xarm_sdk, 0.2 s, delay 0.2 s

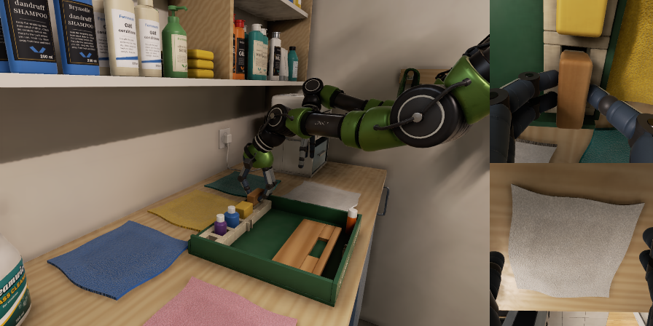R 620 -277 129, 0 0 -100, 9 -100 0, 126, tips 0 -75 146, 12 74 147, -12 74 147. L 694 -34 65, 1 0 -100, 100 -3 1, 21, tips 0 20 145, 12 -18 146, -12 -18 146. Base. Camera 371 696 386, 43 -86 -27, -89 -45 2
right.set_servo_cartesian([620.4, -276.5, 129.2, 180.0, 0.3, 5.1])
right.set_gripper_position(850)
right.move_thumb(0.0, -74.8, 145.6)
right.move_index(11.5, 73.6, 146.7)
right.move_middle(-11.5, 73.6, 146.7)
left.set_servo_cartesian([694.3, -33.6, 64.9, 179.2, 0.2, 88.0])
left.set_gripper_position(144)
left.move_thumb(0.0, 20.2, 144.6)
left.move_index(11.5, -18.2, 146.3)
left.move_middle(-11.5, -18.3, 146.3)
base.move(0.0, 0.0, 0.0)

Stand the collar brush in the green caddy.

right.set_servo_cartesian([620.5, -276.5, 129.1, 180.0, 0.3, 5.1])
left.set_servo_cartesian([694.6, -34.3, 54.2, 179.2, 0.2, 88.1])
left.set_gripper_position(45)
left.move_thumb(0.0, 11.3, 141.6)
left.move_index(11.5, -10.4, 144.3)
left.move_middle(-11.5, -11.1, 143.9)
